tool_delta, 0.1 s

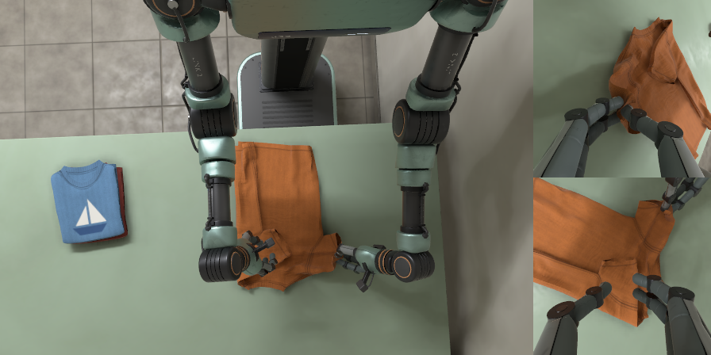R -1 1088 -121, 37 93 2, 50 -19 -85, 28, tips 0 -23 146, 12 22 147, -12 22 147. L 207 1142 -141, -53 85 -2, -68 -41 61, 0, tips 0 7 144, 12 -6 145, -12 -8 146. Base. Camera 1215, 1 100 6, 100 -1 0

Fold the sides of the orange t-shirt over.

R500500500500500500501t500500500i500500500m500500500 L492492492t500493497i500506498m500506497 B501492497
